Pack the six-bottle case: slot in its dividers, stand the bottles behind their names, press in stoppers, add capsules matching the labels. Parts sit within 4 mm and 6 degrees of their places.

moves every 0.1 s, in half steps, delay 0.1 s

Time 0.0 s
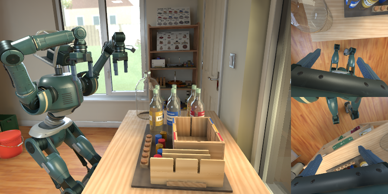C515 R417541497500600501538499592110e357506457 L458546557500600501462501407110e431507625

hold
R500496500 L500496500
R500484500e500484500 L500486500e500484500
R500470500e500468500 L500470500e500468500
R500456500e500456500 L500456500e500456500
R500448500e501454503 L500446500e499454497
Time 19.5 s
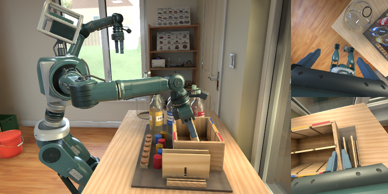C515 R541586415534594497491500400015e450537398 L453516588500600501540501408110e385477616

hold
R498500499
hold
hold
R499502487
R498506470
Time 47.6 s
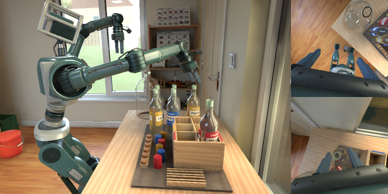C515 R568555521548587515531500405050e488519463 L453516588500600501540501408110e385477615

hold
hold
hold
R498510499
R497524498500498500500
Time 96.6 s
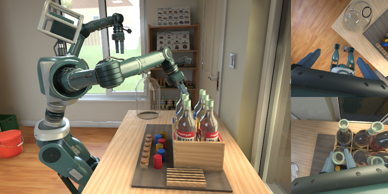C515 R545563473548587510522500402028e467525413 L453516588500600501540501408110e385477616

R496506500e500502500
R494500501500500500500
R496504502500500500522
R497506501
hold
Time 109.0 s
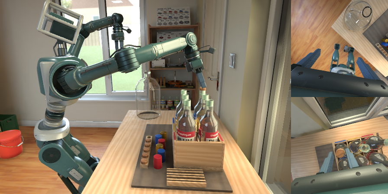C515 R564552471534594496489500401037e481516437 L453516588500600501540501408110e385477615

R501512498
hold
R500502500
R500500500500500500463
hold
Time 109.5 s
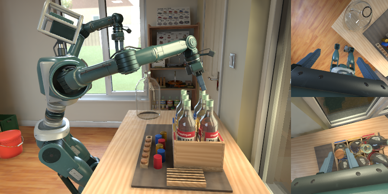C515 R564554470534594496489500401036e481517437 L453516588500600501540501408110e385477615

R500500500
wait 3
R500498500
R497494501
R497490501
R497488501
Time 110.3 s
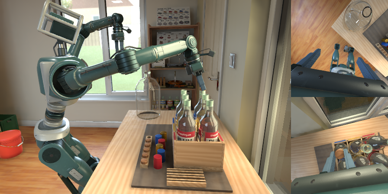C515 R564554470534594496489500401026e481517437 L453516588500600501540501408110e385477615

hold
hold
R499494502
R499500502501500498511
hold
hold
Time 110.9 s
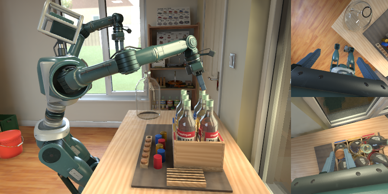C515 R564554471534594496489500401036e481517437 L453516588500600501540501408110e385477615

hold
R500502500
R498484499
R493464500
R470454502
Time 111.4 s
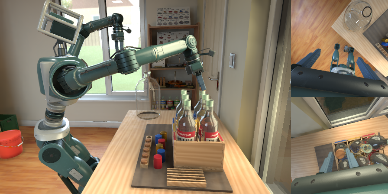C515 R564552470534594496489500401037e480515437 L453516588500600501540501408110e385477616

R441460502
R412476500
R395494501
R387512501e458506432
R388524504e459514438
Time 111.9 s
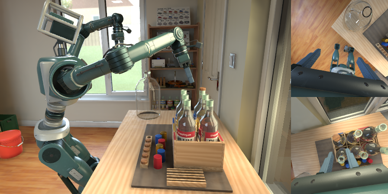C515 R544545471535594496489500401037e472515422 L453516588500600501540501408110e385477616

R391538503
R398554503
R411570502501500503500
R421584504
R434594502
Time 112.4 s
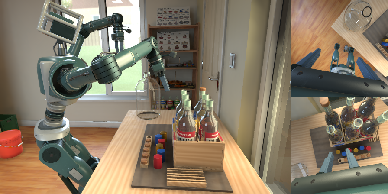C515 R519558472535594496488500401037e463523410 L453516588500600501540501408110e385477616

R447602501501500503500
R457606501
R463608502
R466608502e493520493
R467606503
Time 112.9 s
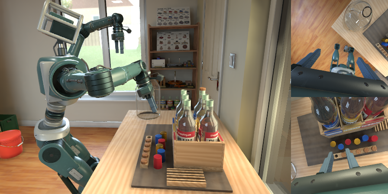C515 R507584472535594496488500401037e460532405 L453516588500600501540501408110e385476616

R468600501502500501500
R471590500
R478566500
R486542503
R494518501
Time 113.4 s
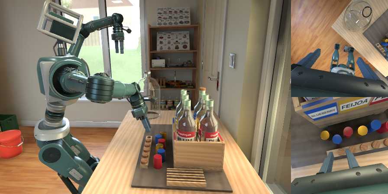C515 R500607473534594496488500401037e461536406 L453516588500600501540501408110e385476616

R497506501
hold
R500500500
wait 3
R503498499
hold
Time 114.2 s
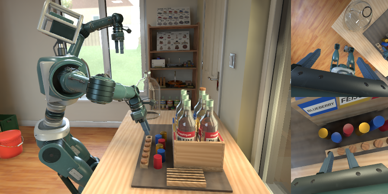C515 R500608473534594496488500401037e461536406 L453516588500600501540501408110e385476616

hold
hold
R500512500
R500526500
R501542498
R501546498502500501500
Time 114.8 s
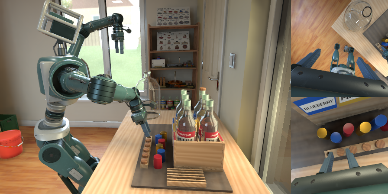C515 R500613473534594496488500401037e462537407 L453516588500600501540501408110e385476616

R500540500
R500528500
R497516501
hold
R500500500
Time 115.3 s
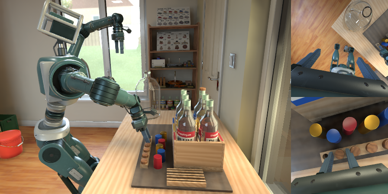C515 R500620472534594496488500401037e463538408 L453516588500600501540501408110e385476616

R500500500500500500463
hold
R500500500
hold
hold
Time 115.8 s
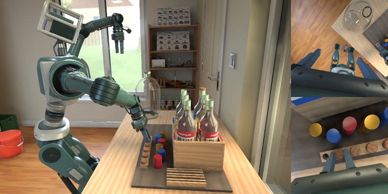C515 R500620472534594496488500401025e463538408 L453516588500600501540501408110e385476616

hold
R500488500
R502470501
R506444499
R510420495
R525408487498500499500
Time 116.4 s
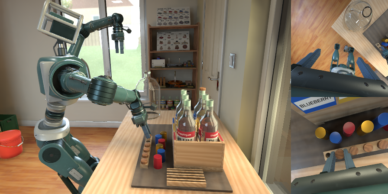C515 R501609472534594497488501401025e460537405 L453516588500600501540501408110e385476616

R539402485
R548404481
R551404481
R551404481
R551402481498500499500
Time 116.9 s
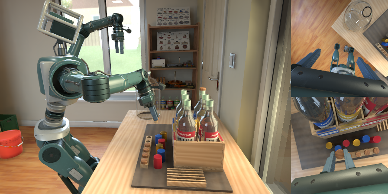C515 R512583467534594496488500401025e458533404 L453516588500600501540501408110e385476616

R551402481
R551404481e513470513
R551402481
R555402478
R560410477
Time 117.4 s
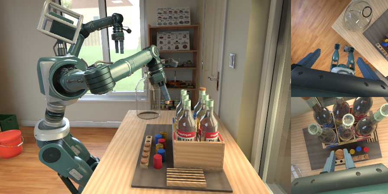C515 R525558462534594497489500401025e462526408 L453516588500600501540501408110e385476616

R570420474498500499500
R580440468
R592458464
R594484461
R588500464e525482538
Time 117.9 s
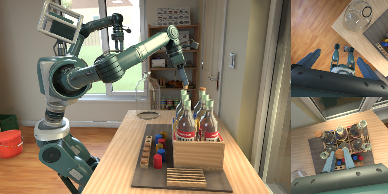C515 R546544454533594497489500401025e470519417 L453516588500600501540501408110e385476616

R565508473
R541506484
R520506491
hold
hold
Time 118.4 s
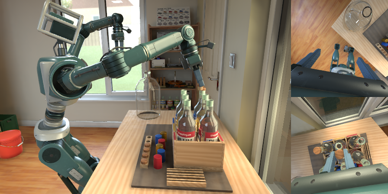C515 R556545450534594496489500401025e473517422 L453516588500600501540501408110e385477616

hold
hold
hold
R499502502
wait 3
R513504499
R526508500
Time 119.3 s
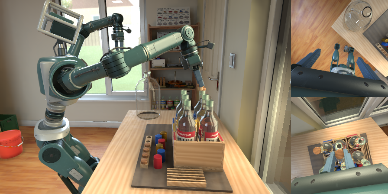C515 R556546450534594496489500401025e473518423 L453516588500600501540501408110e385477616

R529514502
R523520501
R513524499
R506528499
R500530500
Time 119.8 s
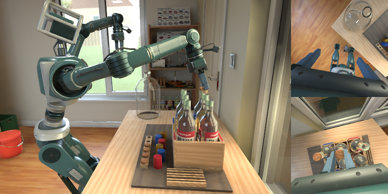C515 R561550450533594496489500401025e476519426 L453516588500600501540501408110e385477616

R500526500501500498511
R500516500
R500506500500500500500
hold
R500498500
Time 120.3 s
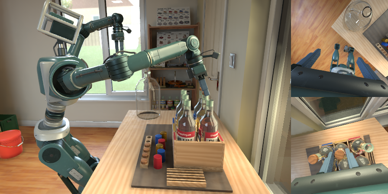C515 R561555450534594496489500401036e475521424 L453516588500600501540501408110e385477616

R500486500
R500474500
R502474501
R507484500500500500464
R507496500
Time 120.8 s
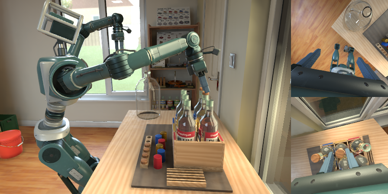C515 R561551450534594496489500401036e476519426 L453516588500600501540501408110e385477616

R503504499
R500508500
R498508499
R500508500
R500510500
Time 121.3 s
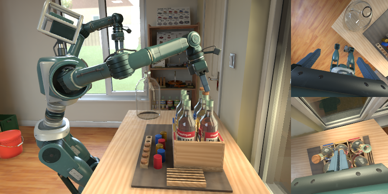C515 R562552450534594496489500401000e476519426 L453516588500600501540501408110e385477616

R503520499
R503532499
R506544499
R506554499
R507556497
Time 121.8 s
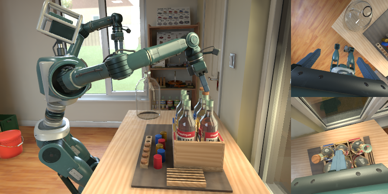C515 R562552450536593497489501401000e476520425 L452516588500600501540500408110e385477616

R507550497
R504530498
R501508498500500507532
R497500498
R493496500501500503537
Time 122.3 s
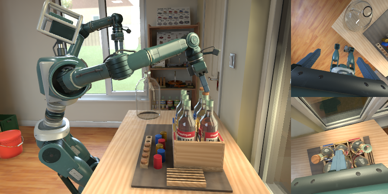C515 R562552450535594496489500401004e476520425 L453516588500600501540501408110e385477616

R491494499
hold
hold
R502502501
hold
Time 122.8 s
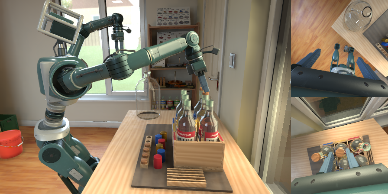C515 R561551450534594496489500401037e475520425 L453516588500600501540501408110e385477615

R500502500
R500510500
R500520500
R500520500
R500512500
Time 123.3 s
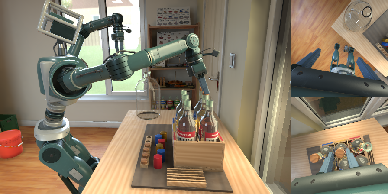C515 R561554450534594496489500401037e475521424 L453516588500600501540501408110e385477616

hold
hold
R500500500500500500463
hold
R500502500
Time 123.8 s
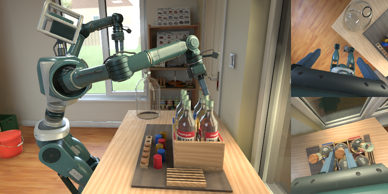C515 R561555450534594496488500401027e475521424 L453516588500600501540501408110e385477616

hold
hold
R500500500
hold
R500494500
R498490499
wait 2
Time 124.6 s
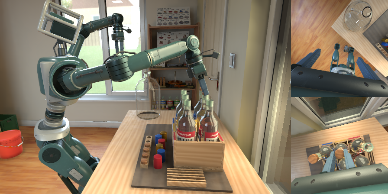C515 R561555450534594496489500401026e475521424 L453516588500600501540501408110e385477616

hold
R500496500
R500500500498500499511
hold
R498502499
hold
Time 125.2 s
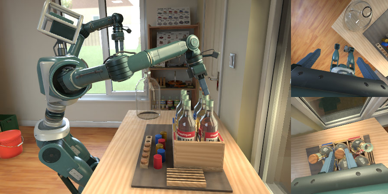C515 R561554450534594496489500401037e475521424 L453516588500600501540501408110e385477616

R500500500
R500482500
R492462502
R465456506
R436464511e469488463
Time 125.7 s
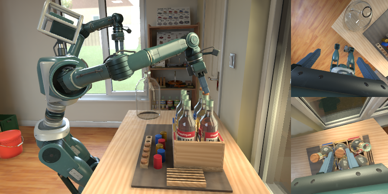C515 R560550450534594496489500401037e474519423 L453516588500600501540501408110e385477616

R408488514
R393514519
R390540519
R395554518
R405570517
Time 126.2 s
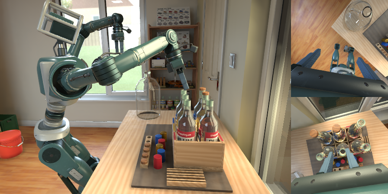C515 R535551454535594496489500401037e462525408 L453516588500600501540501408110e385477616

R414584515502500504500
R424596515
R435602512
R440606511
R445604512
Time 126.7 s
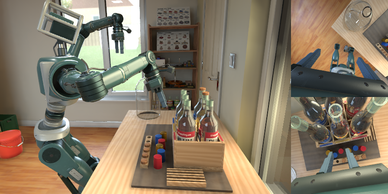C515 R515574458534594496488500401037e453535400 L453516588500600501540501408110e385477616

R446604510
R447604508
R449600510502500501500
R453590510
R465566506
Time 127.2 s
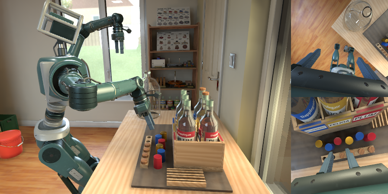C515 R502600461534594496488500401037e448539397 L453516588500600501540501408110e385477615

R478544505
R491520503
R497506501
hold
hold
hold
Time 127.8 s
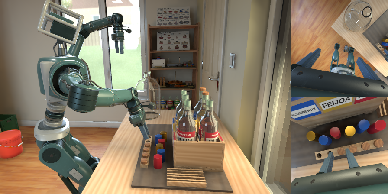C515 R498608461534594496488500401037e448540398 L453516588500600501540501408110e385477616

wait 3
R503500499
hold
R500500500
hold
R500506500
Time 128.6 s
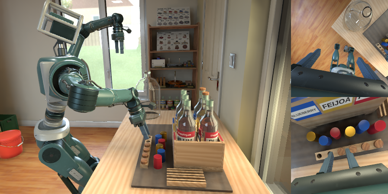C515 R498608461534594496488500401037e448540398 L453516588500600501540501408110e385477616

R501518498
R501532498
R501544498
R501544498502500501500
R501534498
